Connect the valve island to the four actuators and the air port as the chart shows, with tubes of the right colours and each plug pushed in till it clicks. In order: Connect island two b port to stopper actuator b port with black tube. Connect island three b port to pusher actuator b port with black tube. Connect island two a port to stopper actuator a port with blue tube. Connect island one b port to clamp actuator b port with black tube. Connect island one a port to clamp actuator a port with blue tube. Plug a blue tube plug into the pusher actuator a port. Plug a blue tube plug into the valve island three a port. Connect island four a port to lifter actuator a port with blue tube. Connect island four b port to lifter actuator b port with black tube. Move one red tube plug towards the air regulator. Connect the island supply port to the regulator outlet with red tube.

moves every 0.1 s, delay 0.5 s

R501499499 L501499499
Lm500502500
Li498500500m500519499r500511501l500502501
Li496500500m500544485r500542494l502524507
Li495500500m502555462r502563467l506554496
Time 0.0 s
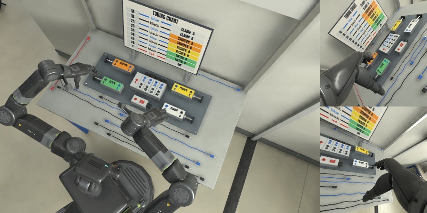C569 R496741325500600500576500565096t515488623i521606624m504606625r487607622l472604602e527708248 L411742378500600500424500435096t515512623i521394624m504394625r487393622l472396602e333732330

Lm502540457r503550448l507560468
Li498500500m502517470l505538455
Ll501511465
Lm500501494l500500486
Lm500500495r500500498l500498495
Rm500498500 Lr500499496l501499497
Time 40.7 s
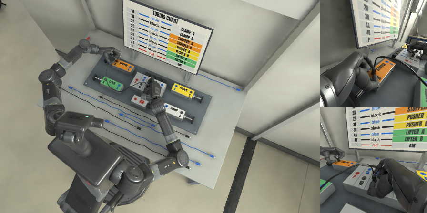C569 R483799400445569547540473587016t515524606i517568608m506543574r490540566l479539559e530796285 L435801445556565448421525445014t516474606i518434608m506456574r490460566l479460559e349768393

R526472476495499493500t501500500 L488464504503498504500
R531480472492499489500 L491472499504496508500t501500500
R535488469490498487500 L494482493506494511500
R537494467489498485500 L495489490508493513500
R537497466489498485500 L496493487509493514500
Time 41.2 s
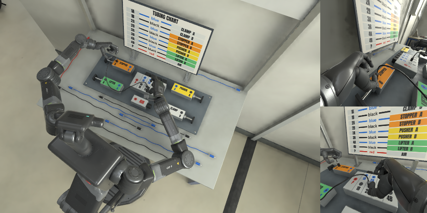C569 R490783394446570547540473587015t516525607i517568608m506543574r490540566l479539559e539786283 L430788449556565449421525445013t516473607i518434608m506456574r490460566l479460559e348762394

R536498466489498484500 L497495486509492514500
R537497466488498484500 L497496486509492515500
R537497467488498484500 L497496487509492515500
R537498467489498485500e508478478 L498496487509492515500
R537498467489499485500 L498496486509492515500e495489497
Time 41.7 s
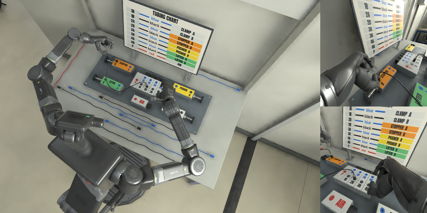C569 R508777379462586533533479592016t517525607i517568608m506543574r490540566l479539559e549771272 L426779448548579461422517440012t517472606i518434608m506456574r490460566l479460559e338754390

R536498467489499485500 L498496486509492515500
R533498470490498486500 L497496487509493514500
R528499475491499488500 L497498487509493515500
R520498481493499491500 L498496488509492515500
R510499490 L498497489508493513500
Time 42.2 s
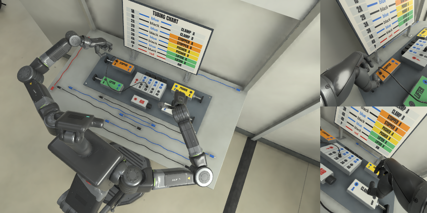C569 R528776361488598514525490596016t517525607i517568608m506543574r490540566l479539559e554759260 L424778443528594481428508431012t517472606i518434608m506456574r490460566l479460559e332748386

L498497490507494511500
L498498492505495508500
L499498495503497505500
L500499497501499503500
hold
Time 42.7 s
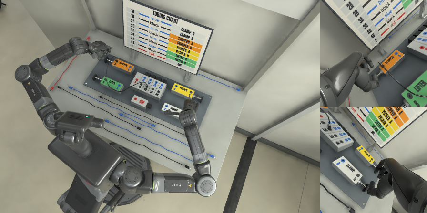C569 R543776348508600499522500598016t517525607i517568608m506543574r490540566l479539559e554755253 L421777437504600499437502422012t517472606i518434608m506456574r490460566l479460559e333745387

hold
hold
hold
L499499499
hold
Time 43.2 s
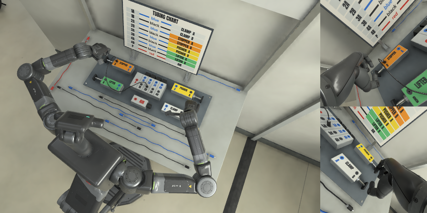C569 R544776347509600498522500598016t517525607i517568608m506543574r490540566l479539559e554755253 L420776435494600506442501418012t517472606i518434608m506456574r490460566l479460559e336745389

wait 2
B497498501
B491493503
L499498498 B483486506
B475480509
R501498495 B468474512
B462469514
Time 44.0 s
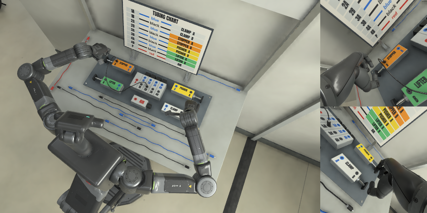C569 R543776347509600498522500598016t517525607i517568608m506543574r490540566l479539559e554755253 L420777435493600505442501418012t517472606i518434608m506456574r490460566l479460559e335745388

B456465515
B453462517
B450459518
B448458519
B448458519
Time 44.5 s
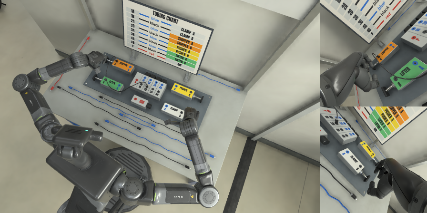C569 R542776333509600499518500598016t517525607i517568608m506543574r490540566l479539559e557755239 L415776415493600505445501416012t517472606i518434608m506456574r490460566l479460559e332745366

B450459518
B453461517
B457464516
B461468514
B466473512
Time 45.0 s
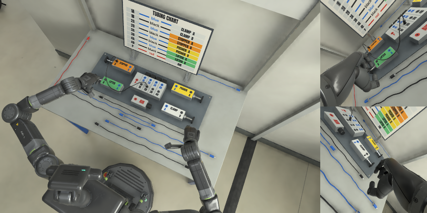C569 R541776305509600499511500599016t517525607i517568608m506543574r490540566l479539559e562755213 L409776379493600505451501413012t517472606i518434608m506456574r490460566l479460559e330745324

B473479510
B481485507
B489491504
hold
hold
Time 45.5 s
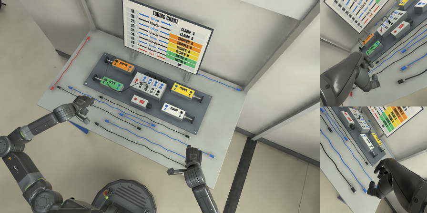C569 R543776282509600500505500600016t517525607i517568608m506543574r490540566l479539559e569755192 L407776348493600505456501410012t517472606i518434608m506456574r490460566l479460559e330745289

hold
hold
hold
hold
hold
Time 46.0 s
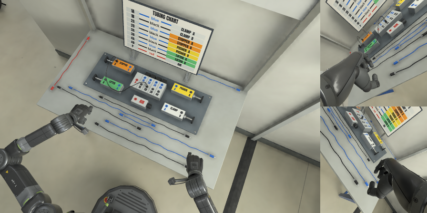C569 R543776277509600500504500600016t517525607i517568608m506543574r490540566l479539559e570755187 L406776341492600504458501409012t517472606i518434608m506456574r490460566l479460559e331745280

hold
hold
hold
hold
hold
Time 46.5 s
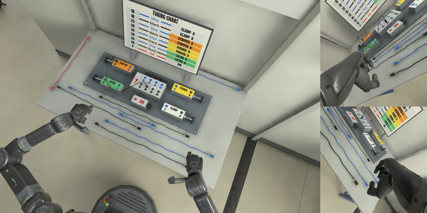C569 R543776277509600500504500600016t517525607i517568608m506543574r490540566l479539559e570755187 L406776341493600504458501409012t517472606i518434608m506456574r490460566l479460559e331745280

R500507499500504500500 L501511499500501500500
R500516499500508500500 L503524499500503500500
R501525500500512500500 L504537500500504500500
R501531500500515500500 L505545500500504500500
R501537500500517500500 L505550500500504500500
R501539500500518500500 L504549500500504500500
R502541500500516500500 L502545499
R501541500500512499500 L501538499
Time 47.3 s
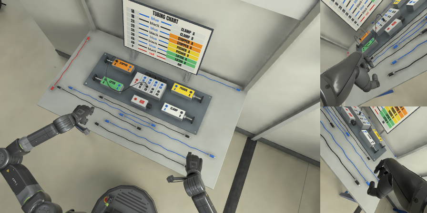C569 R543782277509600499514500599016t517525607i517568608m506543574r490540566l479539559e570757187 L407786341493600504454500411012t517473606i518434608m506456574r490460566l479460559e330747280

R501538499500507499500 L501527499
R500534499501504500500 L501519499
R500526499e498507497 L500512499
R500518499500500500500 L500507499
R501510499 L500502499
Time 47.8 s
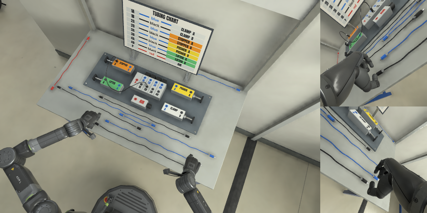C569 R544803278508600496541500591016t517525607i517568608m506543574r490540566l479539559e568766188 L408810342493600504450500413012t517473606i518434608m506456574r490460566l479460559e331754280

R500507499 L500501498500501500500i499499501
R500503499
Ri499501501 Li499498501
hold
hold
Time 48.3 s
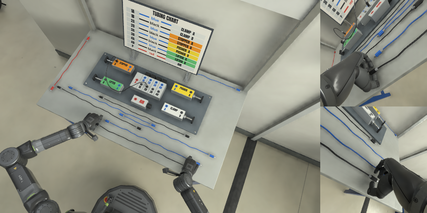C569 R544816278508600496544500590016t517525607i517568608m506543574r490540566l479539559e566770187 L409816342493600505450500413012t517472606i518435607m506456574r490460566l479460559e332756280

Rt501505500i500496501 Lt500495500i500504501
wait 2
Rt500502500i500496501 L499501499i500504501
Ri500496501 Lt500499500i500504501
Rt500502500i500496501 Lt500498500i500504500
Rt500503500i500496501 Lt500497500i500505500
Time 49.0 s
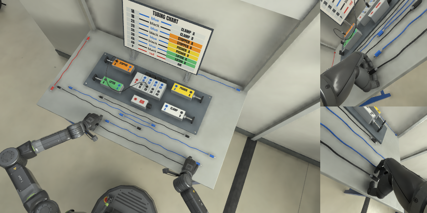C569 R544816278508600497544500590012t517527606i517566607m506543574r490540566l479539559e566771187 L409816341493600505449501414009t517470606i518435607m506456574r490460566l479460559e331756280

Rt500504500i500496501 Lt500501500i500501500
Ri500496501 Lt501499498i501502499m500500498r500500499l500500499
Rt500499500i500499500 Lt501498498i501503499m500500497r500500497l500500497
Rt500501499i500498499m500500499r500500498l500500499 Lt500496498m500500497
Rt501503498i501497498m500500497r500500497l501500497 Lt500497499m500500497r500500497l501500498
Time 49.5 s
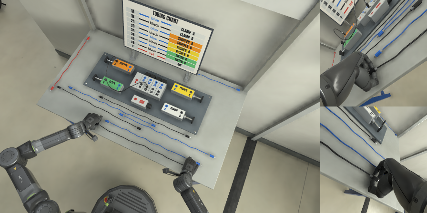C569 R544816278508600497544499590006t517531606i518561607m506543574r490540566l479539559e566771187 L409816342493600505449501414003t517467606i518440607m506456574r490460566l479460559e331756280

Rt501504498r500500497 Li500503499m500500497r500500497l501499498
Rm500500497r500500497l501500497 Lm500500497l500500498
Ri500497500m500500497r500500497 Lm500500497r500500497l500500498
Rm500500497r500500497l500500498 Lm500500497l500500498
Rm500500497r500500497l500501498
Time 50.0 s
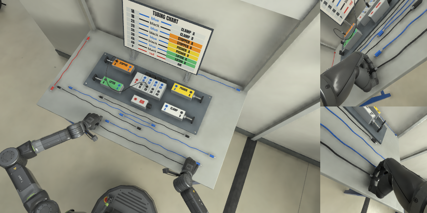C569 R544816278508600497544500590003t517533606i518559607m506543573r490540565l479539559e566771187 L409816342493600505449501414002t518466606i519441607m506456571r490460563l479460556e331756280

R499501498 L500501499500500502500m500499498r500499499l500499499
R498499496m500500497r500501498l500501499 L500501499502500508500e507499507
R497497494 L500500498505500514500
R497499493 L500500498507500518500r499499499l500500499
R497502493499500499500t500503499i501495498m500501499r499501499l500501499 L500500499507500519500
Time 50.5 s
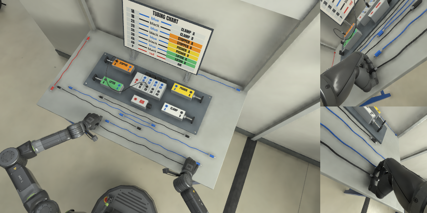C569 R544816278508600497544500590002t518534606i518558607m506543568r490540560l479539555e566771187 L409816341493600505449501414002t518466606i518441607m506456566r490460559l479460553e331756280

R498502495496500494500 L500500499507500519500
R498502498491500488500 L500500499507501518500
R498501500489500485500 L500500499507501518500
R498501500488499484500 L500501499506501519500
R499501499488499484500 L500501499506501519500
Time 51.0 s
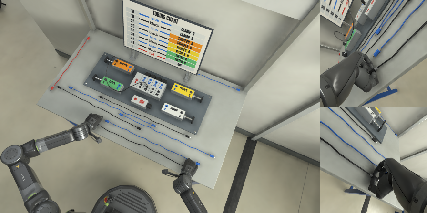C569 R543816276508600496544500590002t518534606i518559608m506543565r491541558l479540553e567771186 L408816342474596512450497414003t518466606i518442606m506455565r490459558l478459552e337757285

R499501499488499484500 L500501499507502519500e521503512
R499501499488499484500 L500501499508502518500
R499502499488499484500 L499501499508501517500
R500502499488498484500 L499501499506501511500
R500502499488498484500e489497524
